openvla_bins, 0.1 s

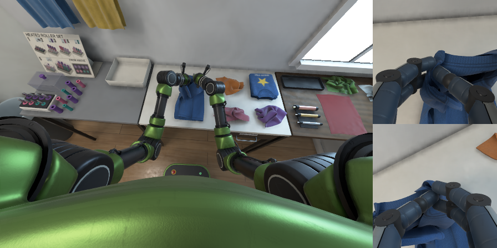R 86 -301 802, 4 -45 89, 92 36 14, 0, tips 0 -4 144, 12 5 148, -12 2 144. L -17 -304 806, 4 -44 90, 98 20 6, 0, tips 0 5 145, 12 -8 148, -12 -10 145. Base. Head 3 66. Camera 1600, 0 -41 -91

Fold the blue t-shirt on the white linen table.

128 136 128 129 129 126 0 128 128 128 128 128 128 128 128 128 128 135 129 129 128 128 0 128 128 128 128 128 128 128 128 128 128 128 128 128 128
